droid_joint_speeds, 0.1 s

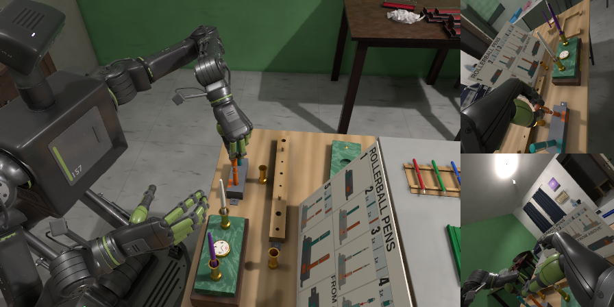R joints 24 23 -1 130 -105 53 -118, 426 -77 289, -1 100 0, 97 1 24, 96, tips 15 -12 123, 21 106 124, 4 106 125, -13 107 122, -28 104 102. L joints 99 64 -81 126 83 -69 31, 424 185 162, 2 2 -100, -83 55 -1, 6, tips 15 -35 124, 24 -55 125, 7 -59 125, -10 -43 56, -22 -42 51. Torso joints 291. Camera 726 -404 801, -34 64 -69, 91 42 -5

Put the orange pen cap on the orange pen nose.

[0.00, 0.00, 0.00, 0.00, 0.00, 0.00, 0.00, 0.00, 0.000, 0.000, 0.000, 0.000, 0.000, 0.000, 0.000, 0.000, 0.000, 0.000, 0.000, 0.000, 0.000, 0.000, 0.000, -0.06, 0.02, -0.03, 0.03, -0.08, 0.05, 0.01, 1.00, 0.000, 0.000, 0.000, 0.000, 0.000, 0.000, 0.000, 0.000, 0.000, 0.000, 0.000, 0.000, 0.000, 0.000, 0.000, 0.000]
